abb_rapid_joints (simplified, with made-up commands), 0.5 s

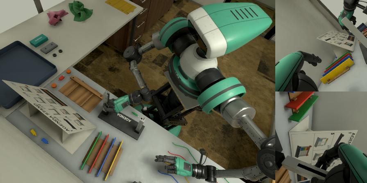R joints 46 21 -74 116 -23 -98 8, 476 -46 151, 55 -69 -48, 79 61 3, 19, tips 18 28 124, 23 62 125, 6 62 124, -10 43 56, -22 42 51. L joints -18 118 -54 122 -108 -71 172, 309 344 109, 60 -35 -72, -55 48 -69, 96, tips 15 12 123, 23 -106 124, 6 -106 125, -10 -40 66, -21 -39 60. Torso joints 285. Base. Camera 613 360 990, -33 -43 -84, -91 39 16
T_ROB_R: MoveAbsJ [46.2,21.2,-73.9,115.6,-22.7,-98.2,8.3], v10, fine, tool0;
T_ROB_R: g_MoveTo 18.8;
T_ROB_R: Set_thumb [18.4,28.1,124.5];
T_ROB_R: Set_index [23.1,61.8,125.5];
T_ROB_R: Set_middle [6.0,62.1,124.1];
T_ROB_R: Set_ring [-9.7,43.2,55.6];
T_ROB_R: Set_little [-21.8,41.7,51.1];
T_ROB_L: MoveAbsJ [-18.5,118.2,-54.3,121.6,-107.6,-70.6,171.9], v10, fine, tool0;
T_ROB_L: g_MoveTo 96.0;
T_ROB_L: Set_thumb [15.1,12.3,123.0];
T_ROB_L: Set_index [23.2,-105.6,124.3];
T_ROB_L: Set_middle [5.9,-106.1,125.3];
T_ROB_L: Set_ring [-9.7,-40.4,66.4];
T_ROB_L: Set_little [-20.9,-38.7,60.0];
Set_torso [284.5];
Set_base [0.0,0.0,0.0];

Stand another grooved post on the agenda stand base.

T_ROB_R: MoveAbsJ [46.3,21.0,-75.9,112.5,-21.3,-96.9,8.2], v50, fine, tool0;
T_ROB_R: g_MoveTo 3.9;
T_ROB_R: Set_thumb [19.8,48.2,118.4];
T_ROB_R: Set_index [22.1,49.4,121.6];
T_ROB_R: Set_middle [5.8,55.6,121.7];
T_ROB_R: Set_ring [-9.8,43.5,55.3];
T_ROB_R: Set_little [-21.3,41.6,51.8];
T_ROB_L: MoveAbsJ [-18.4,118.3,-54.3,121.7,-107.6,-70.6,171.9], v10, fine, tool0;
T_ROB_L: Set_thumb [15.0,12.0,123.1];
T_ROB_L: Set_index [22.6,-105.6,124.3];
T_ROB_L: Set_middle [5.5,-106.2,125.3];
T_ROB_L: Set_ring [-9.8,-40.5,66.2];
T_ROB_L: Set_little [-21.4,-38.9,60.6];
Set_base [0.1,0.1,0.0];
